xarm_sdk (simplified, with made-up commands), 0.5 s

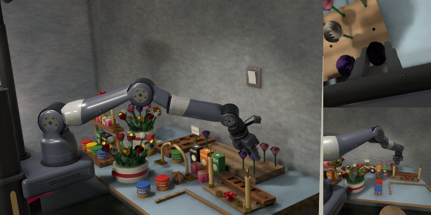R 670 -475 927, 51 -7 -86, -13 -99 0, 28. Base. Camera -514 -1550 1557, 56 79 -25, 81 -59 -7
arm.set_servo_cartesian([669.8, -474.7, 927.4, 179.7, -30.6, -7.3])
arm.set_gripper_position(215)
base.move(0.0, 0.0, 0.0)

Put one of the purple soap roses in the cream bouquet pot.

arm.set_servo_cartesian([649.2, -445.4, 1024.1, 180.0, -29.1, -5.5])
arm.set_gripper_position(169)
base.move(0.1, 0.0, 0.0)
